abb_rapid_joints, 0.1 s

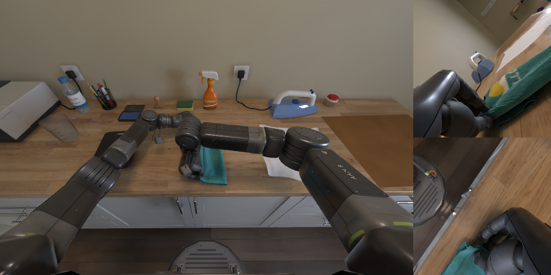R joints 70 8 -86 93 70 -90 -4, 360 23 946, -1 -58 -82, 4 82 -58, 1, tips 16 42 122, 21 57 125, 4 57 124, -13 53 122, -28 55 109. L joints 52 17 -44 44 118 -61 -98, 605 47 948, 24 -57 -79, -7 80 -60, 0, tips 14 -37 125, 18 -53 126, 3 -53 126, -13 -47 122, -28 -49 110. Torso joints 391. Base. Head 0 48. Camera 72 2 1481, 67 0 -74, 0 -100 0
T_ROB_R: MoveAbsJ [70.2,8.2,-85.9,93.1,69.5,-90.2,-4.3], vmax, fine, tool0;
T_ROB_R: g_MoveTo 0.6;
T_ROB_R: Set_thumb [16.2,41.9,122.0];
T_ROB_R: Set_index [21.3,57.5,124.8];
T_ROB_R: Set_middle [4.1,57.4,124.4];
T_ROB_R: Set_ring [-12.8,53.2,122.0];
T_ROB_R: Set_little [-27.6,54.7,109.1];
T_ROB_L: MoveAbsJ [52.3,17.0,-43.6,44.4,118.3,-60.7,-97.6], vmax, fine, tool0;
T_ROB_L: g_MoveTo 0.5;
T_ROB_L: Set_thumb [13.6,-37.2,125.4];
T_ROB_L: Set_index [18.2,-52.7,126.2];
T_ROB_L: Set_middle [3.1,-52.7,125.8];
T_ROB_L: Set_ring [-12.8,-47.4,122.0];
T_ROB_L: Set_little [-27.8,-49.3,109.7];
Set_torso [390.5];
Set_base [0.0,0.0,0.0];
Set_head [-0.1,47.9];

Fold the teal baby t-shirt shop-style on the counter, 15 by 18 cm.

T_ROB_R: MoveAbsJ [69.6,7.7,-86.3,92.3,68.8,-89.5,-4.5], vmax, fine, tool0;
T_ROB_R: g_MoveTo 0.0;
T_ROB_R: Set_thumb [17.2,55.2,116.5];
T_ROB_R: Set_index [20.5,47.0,120.8];
T_ROB_R: Set_middle [4.5,53.2,122.5];
T_ROB_R: Set_ring [-12.7,53.7,121.9];
T_ROB_R: Set_little [-27.5,54.7,109.1];
T_ROB_L: MoveAbsJ [52.2,16.6,-43.1,42.2,118.5,-61.7,-99.4], vmax, fine, tool0;
T_ROB_L: g_MoveTo 0.0;
T_ROB_L: Set_thumb [17.2,-63.7,114.9];
T_ROB_L: Set_index [19.3,-37.3,120.2];
T_ROB_L: Set_middle [4.1,-45.2,122.1];
T_ROB_L: Set_ring [-12.7,-47.7,121.9];
Set_base [0.0,-0.1,0.0];
Set_head [-0.3,47.8];
